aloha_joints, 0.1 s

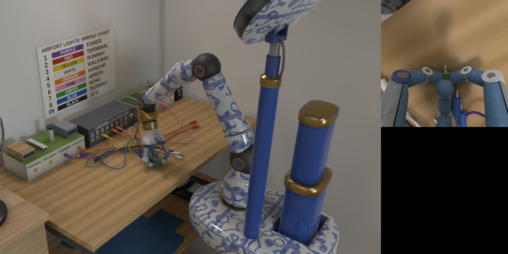R joints -1 25 0 109 8 63 -31, 418 40 2, -30 11 -95, 85 48 -21, 15, tips 0 -10 132, 13 10 132, 17 -10 95. Torso joints 393. Base. Camera -513 1217 960, 49 -74 -46, -82 -57 4
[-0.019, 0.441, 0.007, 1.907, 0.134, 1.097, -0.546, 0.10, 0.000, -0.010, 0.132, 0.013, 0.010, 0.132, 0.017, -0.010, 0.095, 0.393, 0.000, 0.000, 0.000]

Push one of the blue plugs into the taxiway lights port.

[-0.030, 0.428, 0.000, 1.934, 0.175, 1.072, -0.464, 0.00, 0.000, -0.006, 0.130, 0.009, 0.005, 0.129, 0.018, -0.010, 0.095, 0.393, 0.000, 0.000, 0.000]
